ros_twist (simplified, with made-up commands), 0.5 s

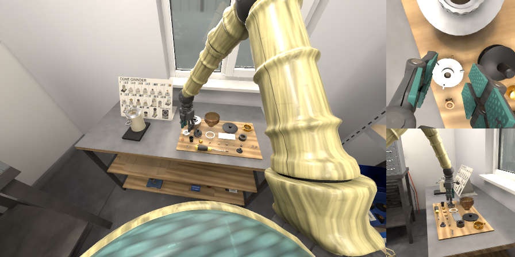R 747 -146 64, 1 1 -100, -80 -61 -1, 47. Camera 129 -22 665, 69 -18 -70, -26 -97 0

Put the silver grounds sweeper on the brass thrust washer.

twist: {linear: {x: 0.001, y: 0.002, z: -0.028}, angular: {x: 0.00, y: 0.00, z: 0.00}}
gripper: {position: 0.035}
